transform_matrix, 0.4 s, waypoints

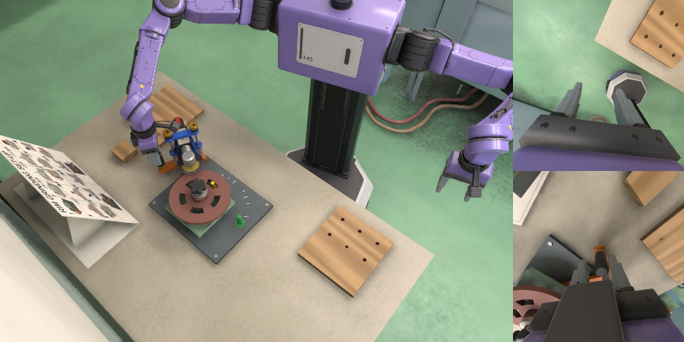R 565 -386 920, 0 0 -100, -78 -62 0, 40. L 400 451 1022, 0 0 -100, 1 -100 0, 59. Base. Camera 1121 276 1965, -50 -28 -82, -43 90 -4
right matrix: 0.623 -0.782 -0.005 0.565 -0.782 -0.623 0.002 -0.386 -0.005 0.002 -1.000 0.920; gripper: 0.040
left matrix: 1.000 0.010 -0.001 0.400 0.010 -1.000 -0.001 0.451 -0.001 0.001 -1.000 1.022; gripper: 0.059
base: 0.000 0.000 0.000

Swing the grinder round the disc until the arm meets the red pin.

right matrix: 0.621 -0.784 -0.001 0.567 -0.784 -0.621 0.000 -0.386 -0.001 0.001 -1.000 0.924
left matrix: 1.000 0.010 -0.002 0.401 0.010 -1.000 -0.001 0.451 -0.002 0.001 -1.000 1.022
